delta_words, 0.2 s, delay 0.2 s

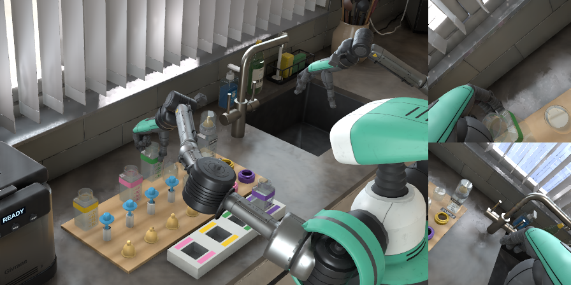R 346 877 1756, 0 100 0, -76 0 65, 96, tips 15 -12 123, 21 106 124, 4 106 125, -13 107 122, -28 104 102. L -99 1003 1609, -1 100 -1, 76 1 -65, 43, tips 15 -17 124, 24 -74 125, 6 -74 125, -10 -40 59, -21 -40 54. Base. Camera 1131, 4 51 86, 100 -7 0

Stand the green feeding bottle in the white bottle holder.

R right 0 L right 48 up 54 near 27 tipnear 2 close 15t502479496i499511498m500511497r500499498l500499498 B500500500
